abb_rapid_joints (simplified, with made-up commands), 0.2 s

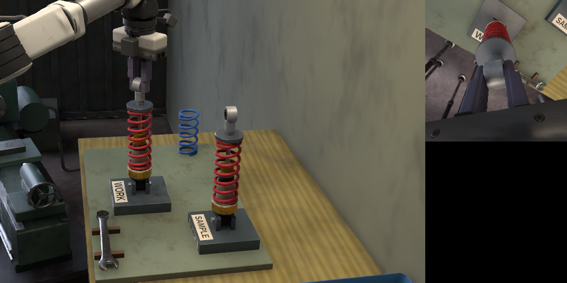R joints 56 114 -73 106 -62 99 1, 676 21 304, 0 0 -100, 81 -59 0, 20. Torso joints 672. Base. Camera 709 -1298 798, 9 90 -43, 100 -8 5
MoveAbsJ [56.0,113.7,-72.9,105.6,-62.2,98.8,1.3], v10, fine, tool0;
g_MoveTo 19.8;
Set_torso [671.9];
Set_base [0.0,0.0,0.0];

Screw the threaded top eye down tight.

MoveAbsJ [56.0,114.6,-73.4,105.4,-61.9,98.3,29.0], v20, fine, tool0;
g_MoveTo 9.9;
Set_torso [670.7];
Set_base [0.0,0.1,0.0];
